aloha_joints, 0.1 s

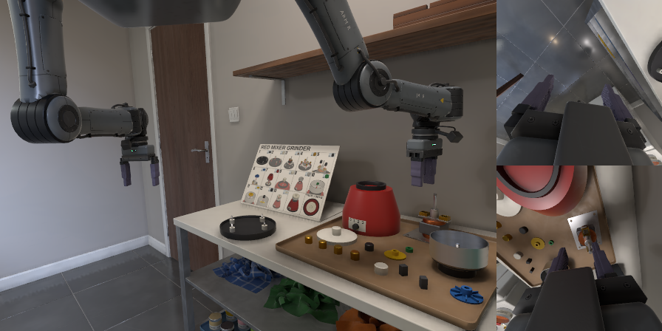R joints 8 21 61 66 -66 -86 -28, 300 -641 176, 0 1 -100, 52 -85 -1, 48. L joints -8 2 -6 104 14 -96 -16, 381 233 189, 0 0 -100, -15 -99 0, 94. Torso joints 710. Base. Camera -559 -178 365, 99 5 -14, 5 -100 -5
[-0.147, 0.039, -0.109, 1.818, 0.245, -1.672, -0.284, 1.00, 0.131, 0.372, 1.060, 1.146, -1.150, -1.496, -0.495, 0.51, 0.710, 0.000, 0.000, 0.000]

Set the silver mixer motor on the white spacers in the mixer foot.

[-0.146, 0.040, -0.109, 1.817, 0.245, -1.673, -0.283, 1.00, 0.093, 0.476, 0.995, 1.029, -1.103, -1.375, -0.587, 0.51, 0.710, 0.000, 0.000, 0.000]
